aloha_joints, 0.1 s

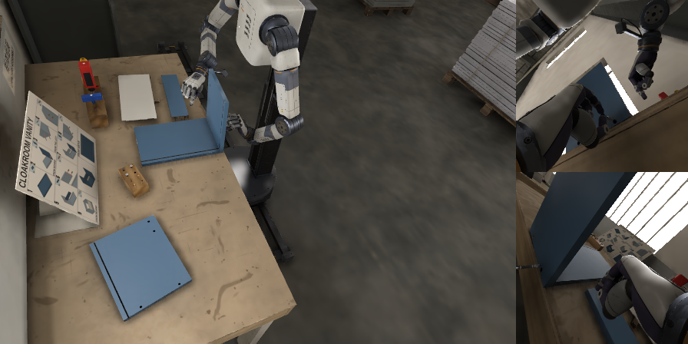R joints 16 36 -71 123 -16 -39 48, 367 41 914, 33 34 -88, 61 64 47, 0, tips 21 44 80, 18 48 125, 6 44 75, -10 41 66, -23 39 60. L joints -12 23 -68 66 -134 -112 137, 248 141 860, 100 1 8, 8 0 -100, 0, tips 17 -36 107, 19 -55 108, 6 -45 63, -10 -43 56, -22 -42 51. Torso joints 810. Base. Camera 654 1202 1888, -35 -55 -76, -92 36 16
[-0.211, 0.402, -1.194, 1.157, -2.340, -1.953, 2.397, 0.00, 0.017, -0.036, 0.107, 0.019, -0.055, 0.108, 0.006, -0.045, 0.063, -0.010, -0.043, 0.056, -0.022, -0.042, 0.051, 0.281, 0.624, -1.238, 2.150, -0.278, -0.688, 0.834, 0.00, 0.021, 0.044, 0.080, 0.018, 0.048, 0.125, 0.006, 0.044, 0.075, -0.010, 0.041, 0.066, -0.023, 0.039, 0.060, 0.810, 0.000, 0.000, 0.000]

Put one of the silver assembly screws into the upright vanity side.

[-0.219, 0.427, -1.201, 1.202, -2.315, -1.898, 2.398, 0.00, 0.018, -0.039, 0.105, 0.019, -0.053, 0.107, 0.006, -0.045, 0.063, -0.010, -0.044, 0.055, -0.021, -0.042, 0.051, 0.282, 0.624, -1.238, 2.150, -0.278, -0.689, 0.834, 0.00, 0.022, 0.045, 0.081, 0.018, 0.048, 0.125, 0.006, 0.043, 0.075, -0.010, 0.040, 0.067, -0.023, 0.039, 0.060, 0.810, 0.000, 0.000, 0.000]
